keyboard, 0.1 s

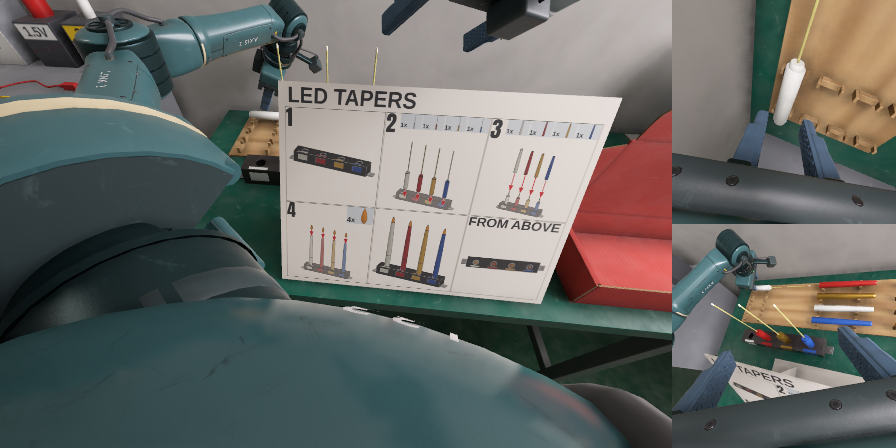R 114 111 371, -40 65 65, 92 25 31, 110. L -175 354 684, -40 88 26, -11 24 -97, 34. Base. Head 46 52. Camera 431, 0 78 62, 100 0 0

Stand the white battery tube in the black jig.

L> f2 w1
